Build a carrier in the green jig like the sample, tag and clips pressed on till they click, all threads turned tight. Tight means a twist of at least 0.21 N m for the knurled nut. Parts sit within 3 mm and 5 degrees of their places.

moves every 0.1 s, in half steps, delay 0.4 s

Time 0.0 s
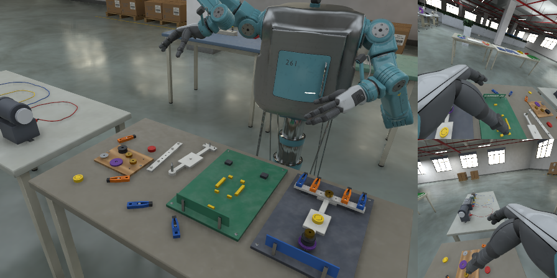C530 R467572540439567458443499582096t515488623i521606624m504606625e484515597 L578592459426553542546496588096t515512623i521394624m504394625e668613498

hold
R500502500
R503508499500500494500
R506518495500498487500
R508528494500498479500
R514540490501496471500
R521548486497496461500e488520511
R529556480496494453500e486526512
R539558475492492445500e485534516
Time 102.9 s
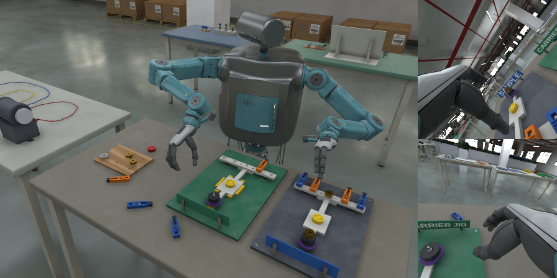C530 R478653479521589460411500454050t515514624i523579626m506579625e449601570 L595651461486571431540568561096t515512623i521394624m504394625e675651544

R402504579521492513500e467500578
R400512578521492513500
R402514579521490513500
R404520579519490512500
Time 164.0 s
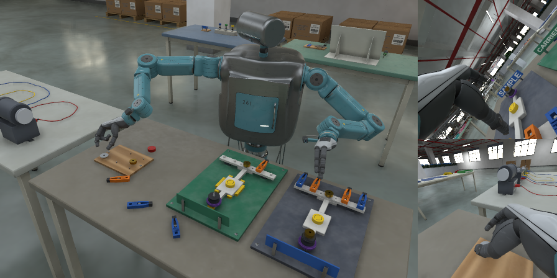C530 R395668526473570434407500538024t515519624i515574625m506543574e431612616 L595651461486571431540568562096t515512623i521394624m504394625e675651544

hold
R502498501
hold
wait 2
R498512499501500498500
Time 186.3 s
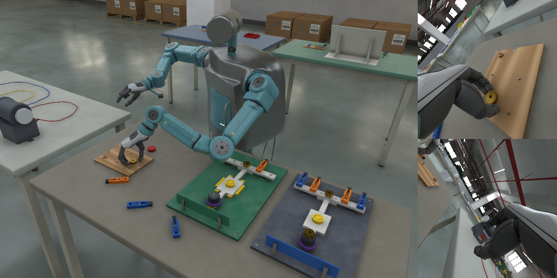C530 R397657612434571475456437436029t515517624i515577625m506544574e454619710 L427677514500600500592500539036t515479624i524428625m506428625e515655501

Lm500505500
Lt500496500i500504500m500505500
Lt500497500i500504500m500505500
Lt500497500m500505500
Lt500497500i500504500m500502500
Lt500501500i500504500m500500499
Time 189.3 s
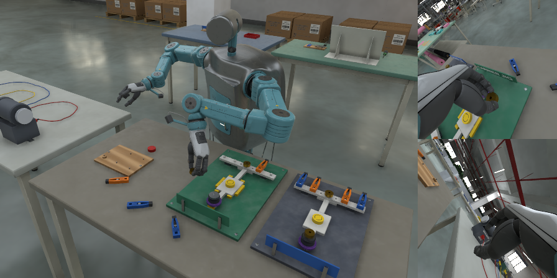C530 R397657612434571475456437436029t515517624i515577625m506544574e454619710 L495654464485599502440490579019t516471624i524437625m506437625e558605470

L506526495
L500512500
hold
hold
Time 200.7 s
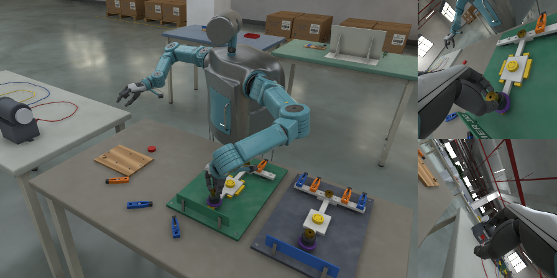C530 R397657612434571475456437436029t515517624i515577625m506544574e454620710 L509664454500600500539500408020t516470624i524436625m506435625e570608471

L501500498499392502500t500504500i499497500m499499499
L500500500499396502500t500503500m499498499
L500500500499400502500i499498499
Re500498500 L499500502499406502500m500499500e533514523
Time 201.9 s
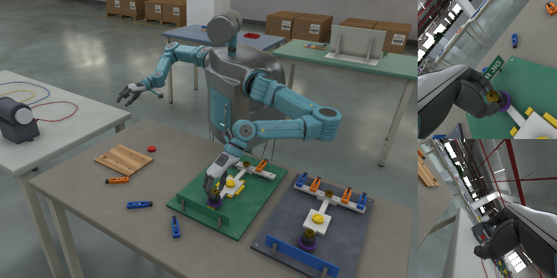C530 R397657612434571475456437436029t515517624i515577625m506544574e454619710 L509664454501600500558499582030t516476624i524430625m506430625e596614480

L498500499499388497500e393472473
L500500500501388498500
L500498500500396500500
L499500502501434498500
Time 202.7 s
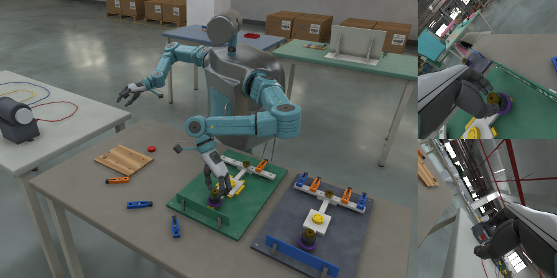C530 R397657612434571475456437436029t515517624i515577625m506544574e454619710 L509664454501600500423501564031t515477624i524430626m506430625e560607470

L497502501500502500500t500498501i500504500m500503500
L494502505t500493501i500506500m500505500
L497500503500502500500t500496500i500506500m500505500
L499500502t500494500i500506500m500505500
L500500500500502500500t500499499i500502499m500501499
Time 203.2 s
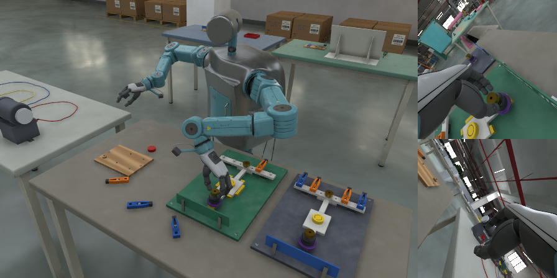C530 R397657612434571475456437436029t515517624i515577625m506544574e454619710 L509664454501600500422501562031t515476624i524431626m506430625e560607470

L500500500500510500500t500492498i499504499m500502499
L500500500500544500500t501486496i499506498m500505498
L500500500500582500500t501483495i498508497m500507497
L502500501502604501500
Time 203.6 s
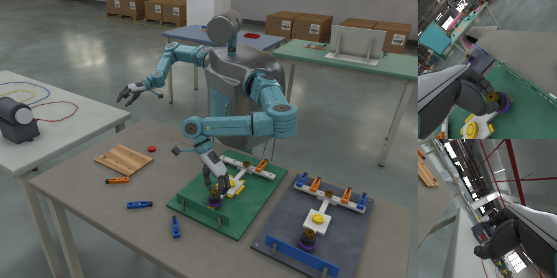C530 R397657612434571475456437436029t515517624i515577625m506544574e454619710 L508664454501600500423501563022t516472625i524436626m506435626e559607470

L502500501502608501500i499509498
L502498501499610502500i499509498m500506498
L500498500499610502500
L500500500500610500500e595526544
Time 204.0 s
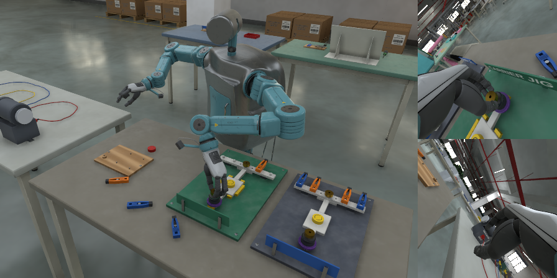C530 R397657612434571475456437436029t515517624i515577625m506544574e454619710 L508665454501600500464500593020t516471624i524436625m506436625e571609471

L501500498500608500500
L501500498502602501500
L503500499501596503500
L501498498501592503500
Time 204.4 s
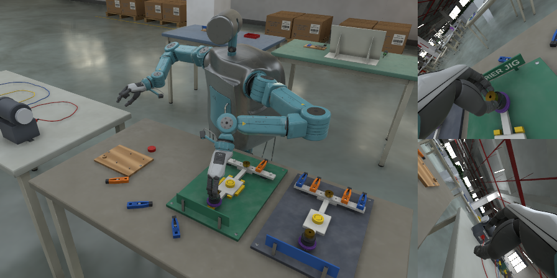C530 R397657612434571475456437436029t515517624i515577625m506544574e454620710 L508665455501600500542500591020t516470624i524436626m506436625e592613478

L501498498500588500500
L499500497500588500500
L501500498500594500500
L500500500500600500500
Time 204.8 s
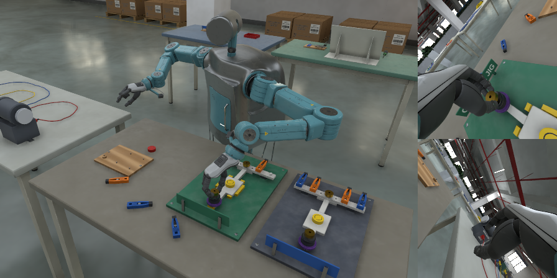C530 R397657612434571475456437436029t515517624i515577625m506544574e454620710 L509665455500600500592499540020t516470624i524436626m506436625e600615483

L498500499500604500500
L498500499500608500500
L498500499500612500500e402476465
L497500501500612500500
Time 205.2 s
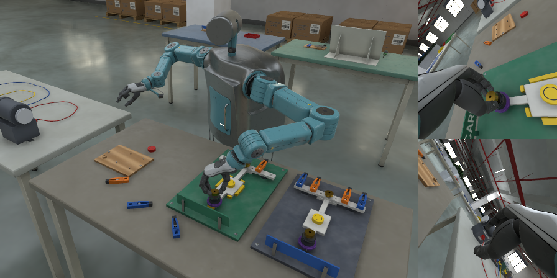C530 R397657612434571475456437436029t515517624i515577625m506544574e454620710 L509665454501600500596499473020t516470624i524436626m506436625e593613478

L497500501498610499500
L499502502498610499500e400482490
L500500500498612499500
L500500500499612497500
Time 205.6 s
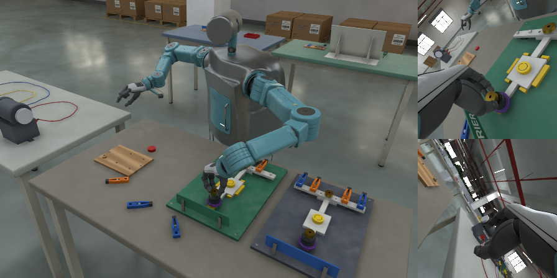C530 R397657612434571475456437436029t515517624i515577625m506544574e454619710 L508665454500600500548500412020t516470624i524436626m506436625e573609471

L499500502499610497500e437488506
L500500500498606499500
L502500501498570499500
L502500501499528497500
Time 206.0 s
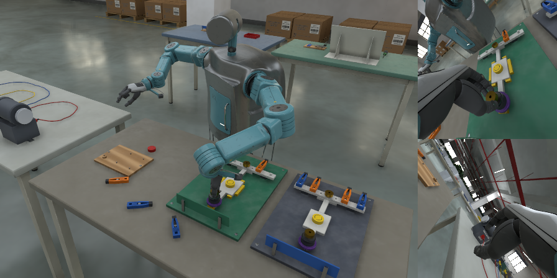C530 R397657612434571475456437436029t515517624i515577625m506544574e454619710 L508665454499600501469500405020t516471624i524436626m506436625e553607470

hold
L500500500
Lt500488497i499507498m500505499
L501498498t500495499i500503499m500502499
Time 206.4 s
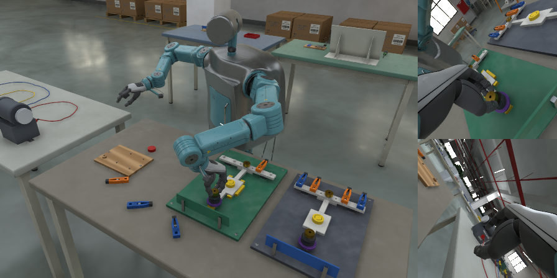C530 R397657612434571475456437436029t515517624i515577625m506544574e454619710 L508665454500600500427500432020t516471624i524436626m506436625e548605471

L501498496499494502500t500501500i500499500m500499500
L501498496499458502500t500501500i500499500
L503498499499418502500t500502500i500498500m500498500
L501500498500396500500t500502500i500498500m500498500e545508495
L501500498500390500500t500504500i500494500m500496500
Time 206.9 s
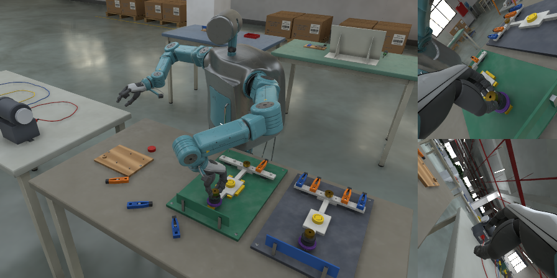C530 R397657612434571475456437436029t515517624i515577625m506544574e454619710 L508665454500600500427500432021t516471624i524436626m506435625e548605471

L500500500500390500500m500496500
L502498501501390503500t500503500i499497500m500498500e595506504
L502500501501390503500
L502500501500390500500
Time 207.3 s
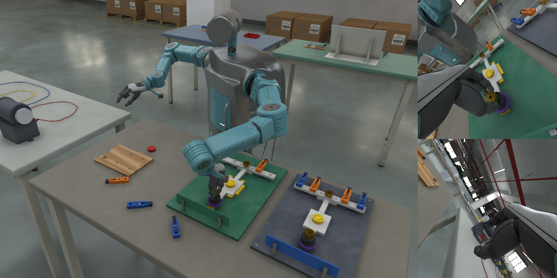C530 R397657612434571475456437436029t515517624i515577625m506544574e454620710 L508665453500600499478499402026t516473624i525433626m506432625e557607470

L502500501500392500500i500501500
L502500501499392502500
L501500503499394502500
L501500503501398503500e568522538
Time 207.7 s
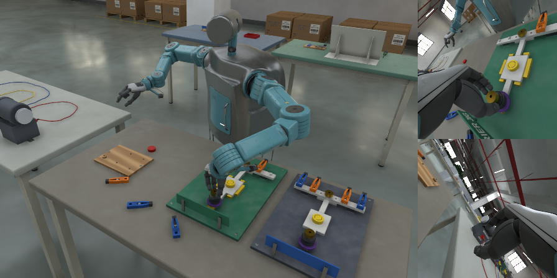C530 R397657612434571475456437436029t515517624i515577625m506544574e454619710 L509665454500600499556499417032t515476624i524429626m506429625e578610473

L499498502501402503500
L497498501499406502500
L499500502500408500500e515504513
L500500500502408501500
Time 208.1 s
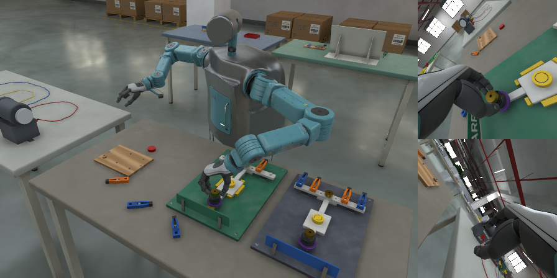C530 R397657612434571475456437436029t515517624i515577625m506544574e454619710 L509665454501600499598499481032t515477624i524430626m506430625e596614480

L498500499499406502500
L498500499499402502500
L498500499499394502500
L499500497500390500500
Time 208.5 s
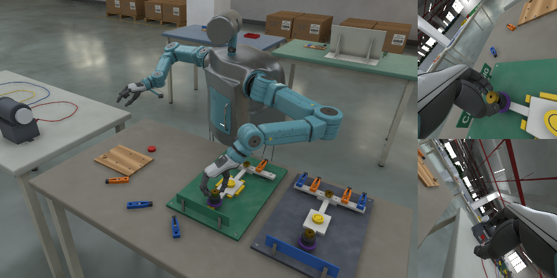C530 R397657612434571475456437436029t515517624i515577625m506544574e454620710 L509665454501600500588499548032t515477624i524430626m506430625e600615483

L498500499500388500500e400476457
L498500499500388500500
L498500499500390500500e391476474
L500502500501390498500
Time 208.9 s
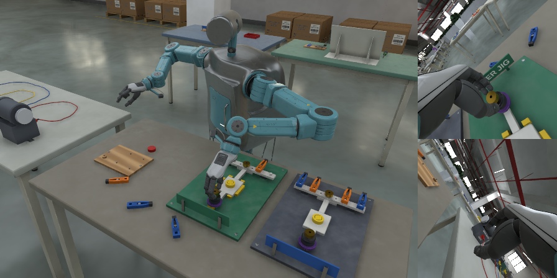C530 R397657612434571475456437436029t515517624i515577625m506544574e454620710 L509665454500600500532500595032t515477624i524430626m506430625e588613476

L500498500501394498500
L499500502501430498500
L500500500501472498500
hold
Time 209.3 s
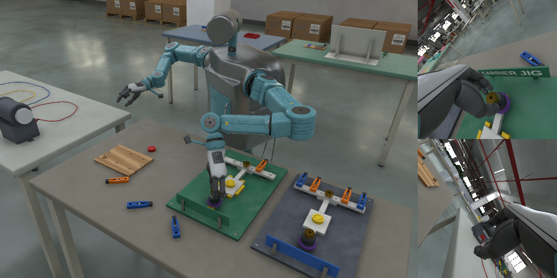C530 R397657612434571475456437436029t515517624i515577625m506544574e454619710 L508665454499600500454500589032t515477624i524430626m506430625e567608470

hold
L497502501499502502500t500498500i500504500m500502500
L497502503501504503500t500495500i500506500m500505500
L499502504i500506500m500505500
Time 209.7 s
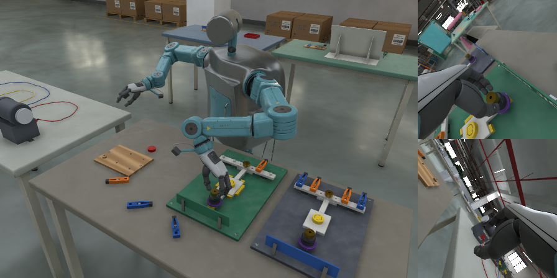C530 R397657612434571475456437436029t515517624i515577625m506544574e454619710 L508664454500600500421501562032t515477624i524430626m506430625e559608470

Lt500496500i500506500m500505500
L500500500500502500500t499496500i500501500m500505500
L500500500500510500500t500499499i500503499m500501499e502492501
L500500500500544500500t500493498i499505498m500502498
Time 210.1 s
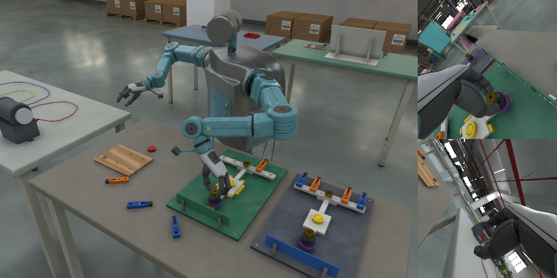C530 R397657612434571475456437436029t515517624i515577625m506544574e454619710 L508665454499600500422499563026t516474624i524434626m506432625e560608470

L500500500500582500500t501489497i499507498m500504498
L502500501500602500500
L502500501498608499500t500489497m500505498
L502500501497610501500t500487497i499507498m500506498
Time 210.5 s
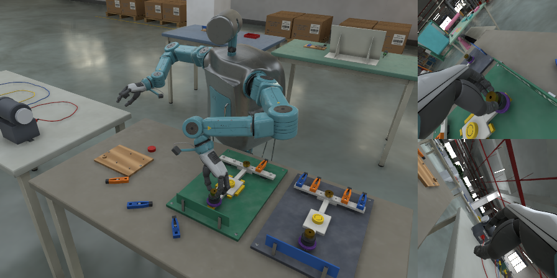C530 R397657612434571475456437436029t515517624i515577625m506544574e454619710 L508665454499600500427499568022t516472624i524436626m506435625e562607470

L502500501499610502500t500486496i499508498
L503500499500610500500
L503500499500610500500e579522543
L503500499499602502500
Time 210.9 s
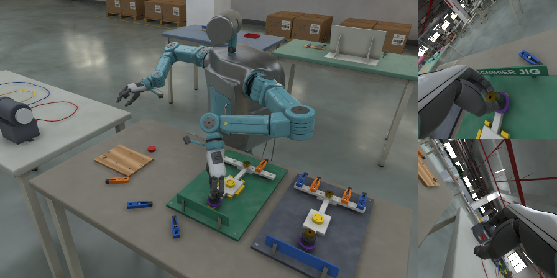C530 R397657612434571475456437436029t515517624i515577625m506544574e454619710 L508665455500600500493500600020t516471624i524437625m506436625e582611474

L501500498499596502500
L501500498500590500500
Re501500498 L501500496502588501500e497504497
L501500498499590502500
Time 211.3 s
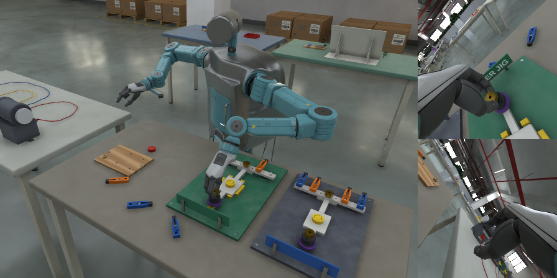C530 R397657612434571475456437436029t515517624i515577625m506544574e454620710 L508665455501600500567500574019t516470624i524437626m507436625e599615482

L499500497499594502500
L499500497500598500500
L498500499498604499500
L498500499498610499500
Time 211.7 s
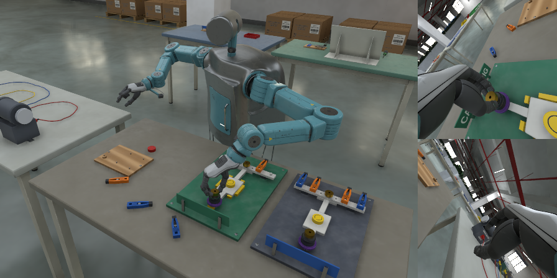C530 R397657612434571475456437436029t515517624i515577625m506544574e454620710 L508665455500600501599500517019t516471624i524437626m507436625e599615482

L498500499500612500500
L498500499500610500500
L497500501498610499500e391480479
L497500501498612499500
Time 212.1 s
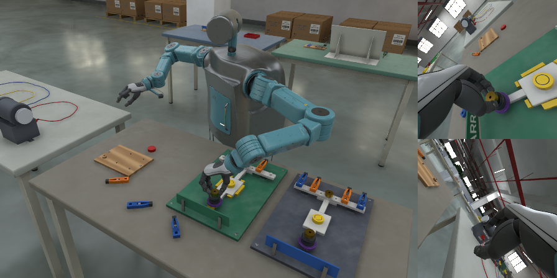C530 R397657612434571475456437436029t515517624i515577625m506544574e454620710 L509665454500600500585500447019t516471624i524437626m507436625e584611475

L497500501498612499500
L497500501499612497500e417486504
L500500500497612497500
L499500502496606499500
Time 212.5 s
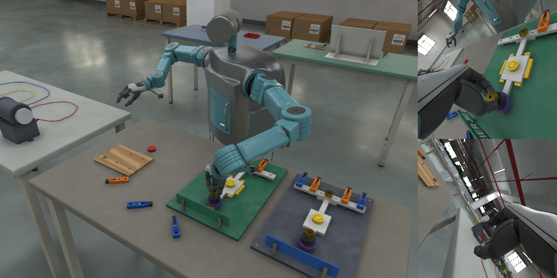C530 R397657612434571475456437436029t515517624i515577625m506544574e454620710 L508665454499600500520501402019t516471624i524437626m507436625e563608470

L499500502499570497500
L500500500499530497500
hold
hold
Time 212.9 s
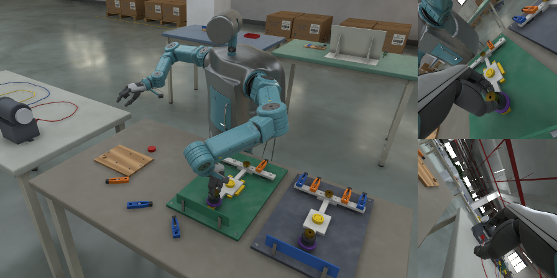C530 R397657612434571475456437436029t515517624i515577625m506544574e454620710 L508665454499600501443500418019t516471624i524437626m507436625e549606471

hold
hold
hold
hold
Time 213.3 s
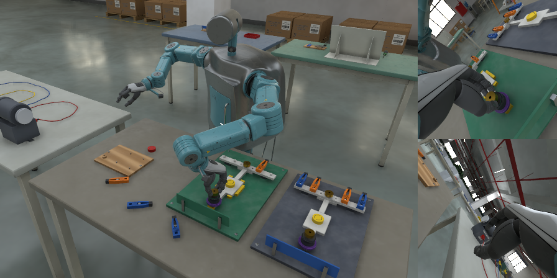C530 R397657612434571475456437436029t515517624i515577625m506544574e454620710 L508665454500600500426500432019t516471624i524437626m507436625e548605471

hold
L503500497500498500500t500492498i499504499m500504499
L504498495500490500500t500499500i500501500m500501500
L503498497500454500500t500501500i500499500m500499500
L501500498500416500500t500501500i500498500m500498500e526506496
L501500498500396500500t500502500i500497500
L501500498500390500500t500503500i500497500m500498500
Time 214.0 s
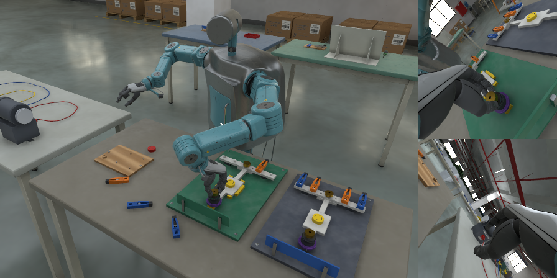C530 R397657612434571475456437436029t515517624i515577625m506544574e454620710 L508665454500600500427500431020t516471624i524437626m507436625e548606471

L500500500500390500500t500505500i499493499m500497499e584506501
L502500501500390500500t500503500i499495499m500496499
L502500501499390502500t500502500
L502500501499390502500i500499500m500499500
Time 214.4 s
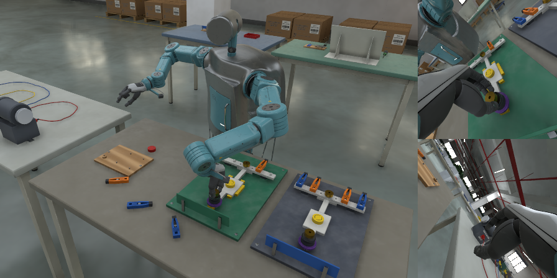C530 R397657612434571475456437436029t515517624i515577625m506544574e454620710 L509665453500600500480500402025t515473624i525434626m507432626e558608470

L502500501501390503500i500501500m500501500
L502500501501392503500
L502500501499396502500
L499498502500400500500e564518537
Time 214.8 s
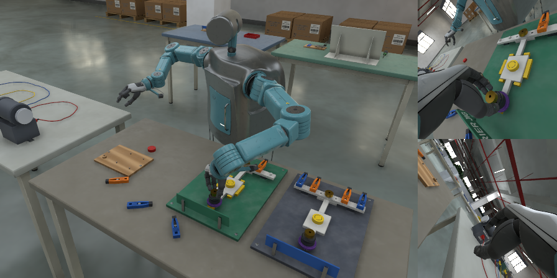C530 R397657612434571475456437436029t515517624i515577625m506544574e454620710 L509665453501600499558499418032t515476624i524429625m507429625e579610473

L499498502499404502500
L499500502501408503500
Re500498500 L499500502502410501500e515504511
L497500501500410500500
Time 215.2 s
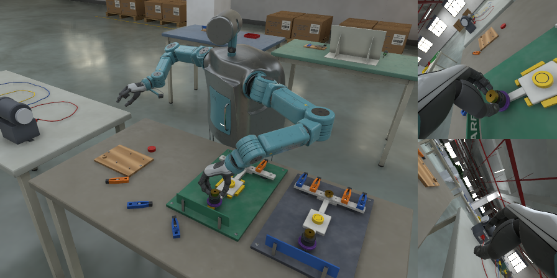C530 R397657612434571475456437436029t515517624i515577625m506544574e454620710 L509665453501600499599499483032t515477624i524430625m507430625e596614480

L498500499499408502500
L498502499499402502500
L499500497500394500500
L499498497500390500500
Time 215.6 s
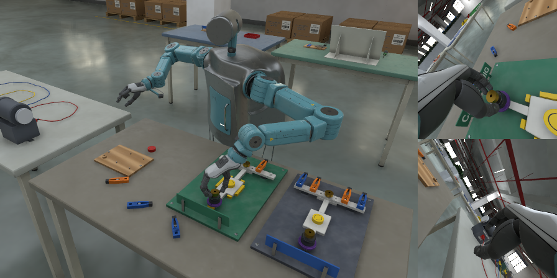C530 R397657612434571475456437436029t515517624i515577625m506544574e454620710 L509665454501600500587499548032t515477624i524430625m507430625e600615483

L498500499500388500500
L498500499500388500500e390476464
L498500499501388498500
L500498500501388498500
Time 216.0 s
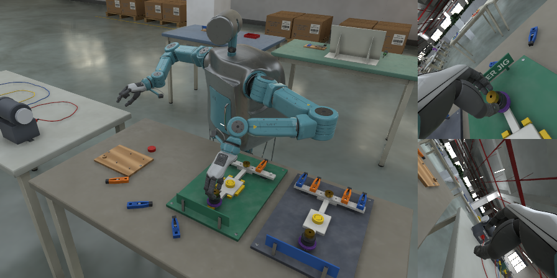C530 R397657612434571475456437436029t515517624i515577625m506544574e454620710 L509665454500600500532500595032t515477624i524430625m507430625e588612476

L500502500501394498500e411486491
L500500500501430498500
hold
L499500502500496500500
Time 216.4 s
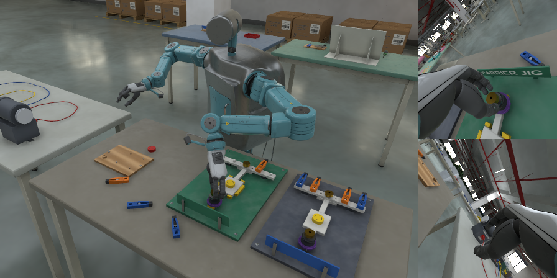C530 R397657612434571475456437436029t515517624i515577625m506544574e454620710 L508665454499600500453500588032t515477624i524430625m507430625e567608470

L500500500
Lt500499500i500501500m500501500
L499500502t500496500i500507500m500507500
L497500503i500509500m500504500
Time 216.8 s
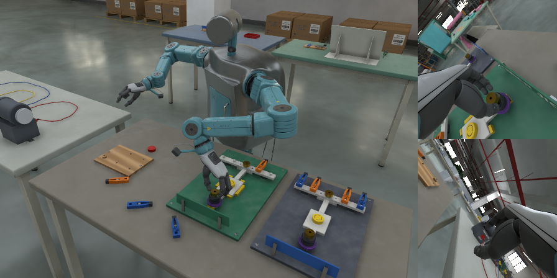C530 R397657612434571475456437436029t515517624i515577625m506544574e454620710 L509665454500600500422500562032t515477624i524430625m507430625e560607470

L497502503500502500500t500496500i500504500m500504500
Lt500496500i500499500m500504500
L499500502502502501500t500501500
L500500500502506501500t500499500i500502500m499500500
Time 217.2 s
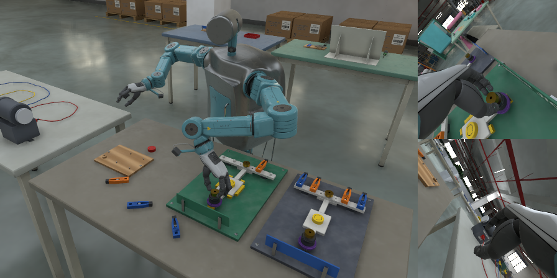C530 R397657612434571475456437436029t515517624i515577625m506544574e454620710 L508665454500600500422500562024t515474624i524435625m507434625e559607470

L500500500500540500500t500493498i499506499m499503498
L500500500500580500500t500491498
L502500501500602500500t500493498i499503499m500502499
L502500501500608500500t500492498i500504499m500503499
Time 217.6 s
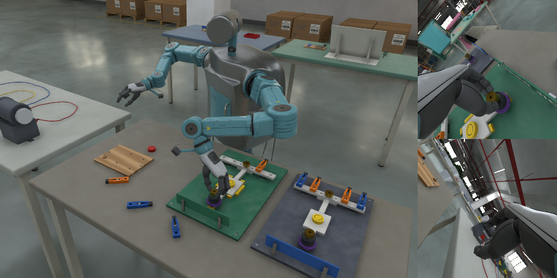C530 R397657612434571475456437436029t515517624i515577625m506544574e454620710 L508665454500600500423500564023t515473624i524434625m507435626e560607470

L502500501499610502500t500491498i500505499
L502500501499610502500t500490497i499506498m500504498
L502500501500610500500t500488497i499506498m500505498
L503500499500610500500t500487496i499507498m500506498e583522544
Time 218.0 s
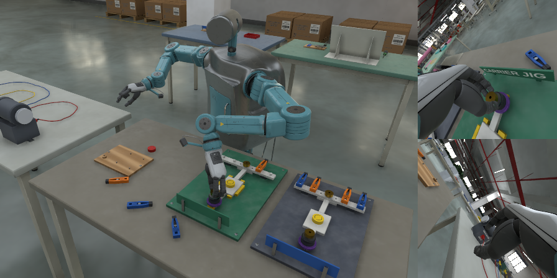C530 R397657612434571475456437436029t515517624i515577625m506544574e454620710 L508665454500600501480499598020t516471624i524436625m506435625e575610472

L503498499499604502500
L501500498501596503500
L501500498501590503500t499488497e515506513
L501498498499588502500
